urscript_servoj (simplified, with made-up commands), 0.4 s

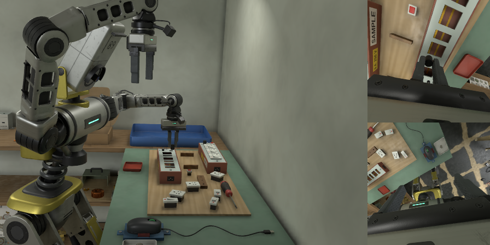R joints 162 20 -119 78 -27 109 -129, 323 -110 1292, 0 0 -100, 0 -100 0, 110. L joints 104 104 -98 118 -90 97 130, 281 461 930, 0 -1 -100, -91 -42 0, 18. Torso joints 366. Base. Camera 660 -1086 1390, -20 95 -22, 97 22 5
right: servoj([2.8260, 0.3570, -2.0683, 1.3534, -0.4755, 1.9095, -2.2565])
right: rq_move(0)
left: servoj([1.8195, 1.8159, -1.7089, 2.0664, -1.5660, 1.6867, 2.2619])
left: rq_move(214)
set_torso([0.366])
set_base([0.000, 0.000, 0.0000])

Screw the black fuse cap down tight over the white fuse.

right: servoj([2.8259, 0.3572, -2.0688, 1.3561, -0.4749, 1.9075, -2.2572])
left: servoj([1.8177, 2.0020, -1.6665, 1.9862, -1.6094, 1.7277, 2.5697])
left: rq_move(224)
